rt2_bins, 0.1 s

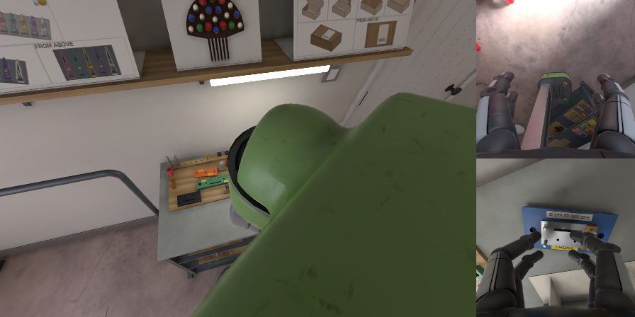R 198 -755 916, 3 3 -100, -87 -49 -4, 44, tips 18 -30 147, 18 30 146, -18 30 147, -18 -30 146. L 48 570 1059, 0 0 -100, 100 -9 0, 126, tips 18 74 147, 18 -74 147, -18 -74 147, -18 74 147. Base. Head -60 52. Camera 70 -67 1662, 31 -54 -78, -87 -50 0

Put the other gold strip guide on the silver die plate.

0 129 128 133 128 128 128 166 128 129 128 128 128 128 128 127 128 128 128 128 128 128 128 128 128 128 0 128 128 128 128 128 128 128 128 128 128 128 128 128 128 128 128 128
